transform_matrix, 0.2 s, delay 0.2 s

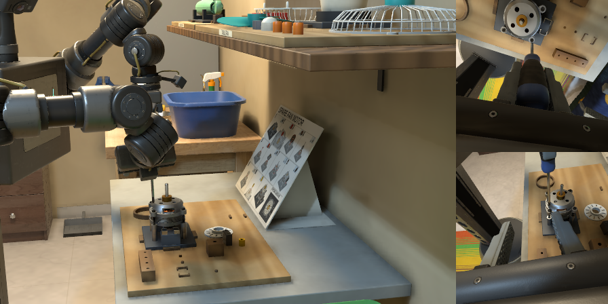R 460 -243 239, -34 81 -47, 90 42 7, 52. L 440 -101 266, 2 -1 -100, 44 -90 2, 29. Base. Camera 822 -1457 558, -14 96 -22, 99 14 -1
right matrix: -0.259 0.902 -0.345 0.460 0.396 0.425 0.814 -0.243 0.881 0.074 -0.468 0.239; gripper: 0.052
left matrix: 0.899 0.437 0.021 0.440 0.437 -0.899 -0.009 -0.101 0.015 0.018 -1.000 0.266; gripper: 0.029
base: 0.000 0.000 0.000

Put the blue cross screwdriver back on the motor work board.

right matrix: -0.260 0.902 -0.345 0.459 0.397 0.425 0.814 -0.241 0.880 0.074 -0.468 0.241
left matrix: 0.798 0.582 0.154 0.405 0.601 -0.789 -0.128 -0.088 0.047 0.194 -0.980 0.273; gripper: 0.001
